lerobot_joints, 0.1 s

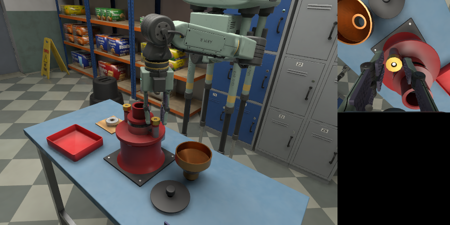R joints -60 102 80 84 78 101 102, 760 163 199, 0 0 -100, 79 -61 0, 34. Torso joints 606. Camera 1177 531 512, -70 -54 -47, -63 78 5
{"j1.pos": -60.3, "j2.pos": 102.3, "j3.pos": 79.7, "j4.pos": 84.2, "j5.pos": 78.5, "j6.pos": 101.3, "j7.pos": 101.8, "grip.pos": 28, "t1.pos": 606.4}

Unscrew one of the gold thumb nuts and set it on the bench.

{"j1.pos": -60.4, "j2.pos": 102.6, "j3.pos": 80.1, "j4.pos": 84.2, "j5.pos": 78.1, "j6.pos": 101.0, "j7.pos": 95.6, "grip.pos": 0, "t1.pos": 606.5}
